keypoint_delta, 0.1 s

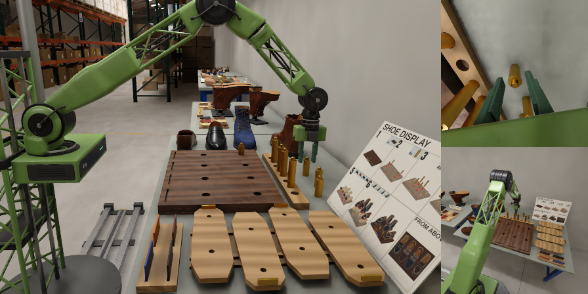R 333 412 1177, 0 100 0, 100 0 7, 40. Base. Camera 467, 0 29 96, 100 -1 0

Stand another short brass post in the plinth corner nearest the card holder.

R500518500500500500500500500
